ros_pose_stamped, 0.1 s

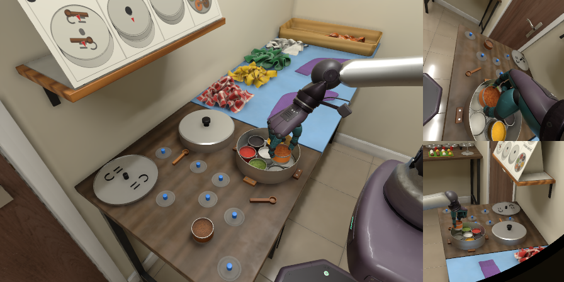R 370 -93 947, -1 -2 -100, 51 86 -2, 33, tips 15 13 124, 15 78 125, 6 45 63, -10 43 56, -22 42 51. Base. Camera 226 444 1465, 44 -60 -67, -82 -57 -3
pose: {position: {x: 0.3695, y: -0.0928, z: 0.9473}, orientation: {x: -0.264, y: -0.964, z: 0.009, w: 0.003}}
gripper: {position: 0.0331}
thumb: {thumb_x: 0.0149, thumb_y: 0.0132, thumb_z: 0.1242}
index: {index_x: 0.0153, index_y: 0.0779, index_z: 0.1254}
middle: {middle_x: 0.0062, middle_y: 0.0447, middle_z: 0.0630}
ring: {ring_x: -0.0105, ring_y: 0.0434, ring_z: 0.0557}
little: {little_x: -0.0219, little_y: 0.0417, little_z: 0.0508}
base: {forward: 0.0000, left: 0.0000, turn_left: 0.000}

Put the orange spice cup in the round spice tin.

pose: {position: {x: 0.3701, y: -0.0933, z: 0.9305}, orientation: {x: -0.264, y: -0.964, z: 0.005, w: 0.001}}
gripper: {position: 0.0178}
thumb: {thumb_x: 0.0157, thumb_y: 0.0290, thumb_z: 0.1222}
index: {index_x: 0.0167, index_y: 0.0628, index_z: 0.1233}
middle: {middle_x: 0.0062, middle_y: 0.0442, middle_z: 0.0634}
ring: {ring_x: -0.0107, ring_y: 0.0431, ring_z: 0.0556}
little: {little_x: -0.0212, little_y: 0.0409, little_z: 0.0516}
